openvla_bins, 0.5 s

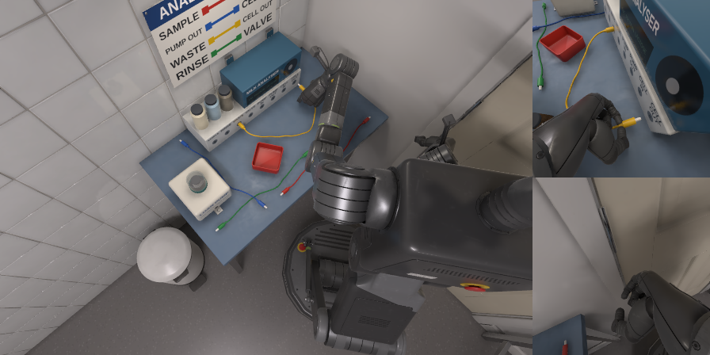R 503 -126 951, -19 -37 91, 98 -1 20, 9, tips 17 30 106, 18 64 107, 6 44 74, -10 40 66, -22 39 60. L 149 -322 1134, -7 -25 97, 66 -74 -15, 0, tips 18 -37 105, 19 -54 107, 6 -45 63, -10 -43 56, -22 -42 51. Base. Camera 958, 1 -38 -93

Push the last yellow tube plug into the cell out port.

128 128 128 128 128 128 25 128 128 128 128 128 128 128 128 128 128 128 128 128 128 128 123 124 133 107 133 128 0 128 128 128 128 128 128 128 128 128 128 128 128 128 128 128 128 128 128
